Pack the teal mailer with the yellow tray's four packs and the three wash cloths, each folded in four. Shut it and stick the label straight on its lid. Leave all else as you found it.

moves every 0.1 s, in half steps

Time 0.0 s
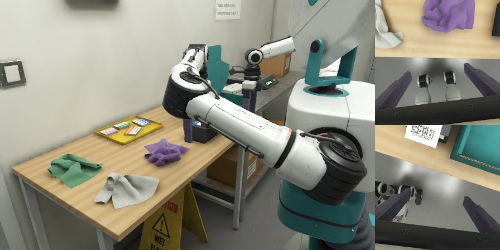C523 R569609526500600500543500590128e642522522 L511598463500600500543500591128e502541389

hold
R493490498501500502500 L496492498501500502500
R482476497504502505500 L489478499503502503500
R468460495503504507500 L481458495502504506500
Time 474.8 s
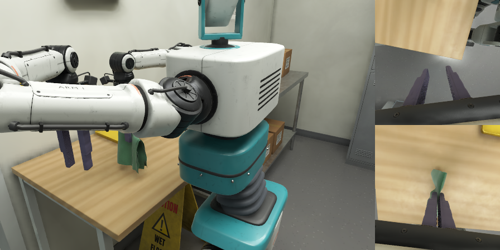C523 R453603463500600501560500580004e498541522 L433591400500600500597500474042e437524325

R533474538
R543466547499498498500
R548462554
R547464555
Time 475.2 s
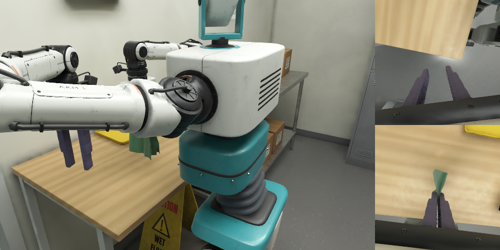C523 R461596472500600500560500580004e507538531 L434591400500600500597500474042e437525325

R545464553
R546462551
R547464552
R547464552500498500500
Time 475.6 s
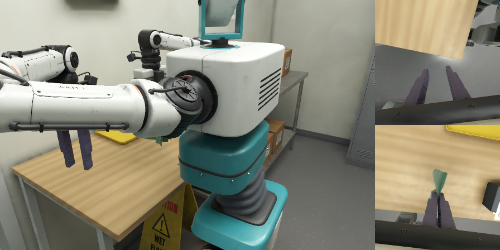C523 R473587485500600500559500580004e519536540 L434591400500600500597500474042e437525325

R547464555e568474533
R547466555e571462528
R548468554e571474525
R548472556e569490522
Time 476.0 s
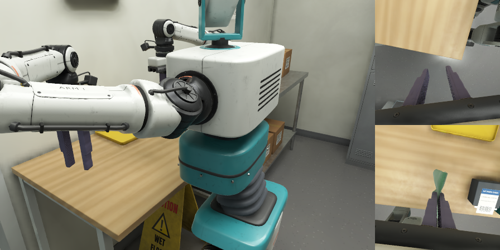C523 R484580497499600500559501581004e535530547 L434591400500600500597500474042e437525325

R549480558500498497500e570500521
R549486561
R549492561
R550496562
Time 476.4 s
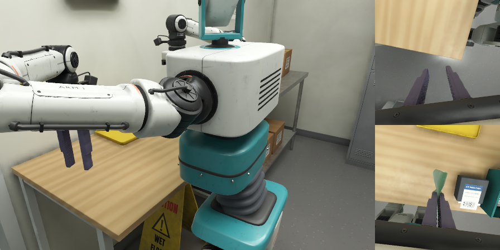C523 R495577510500600499558501581004e552531551 L434591400500600500597500474042e437525325

R550496562
R550496562
R549496561
R549496561502498499500
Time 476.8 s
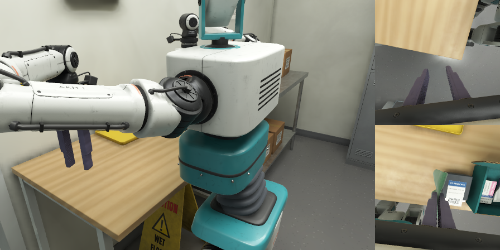C523 R506576524500600499558501582004e569535551 L434591400500600500597500474042e437525325

R549496564
R549496564
R549498564503500500500
R549498564504500499500
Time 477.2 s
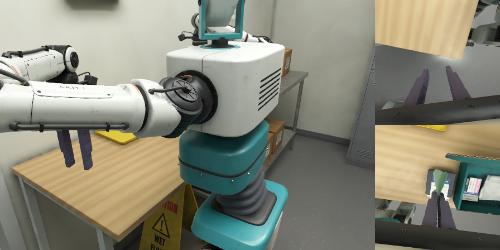C523 R517575538500600500557500582004e584538548 L434591400500600500597500474042e437525325

R547498565505500496500
R543500563506500495500
R533500548
R522500531505500496500
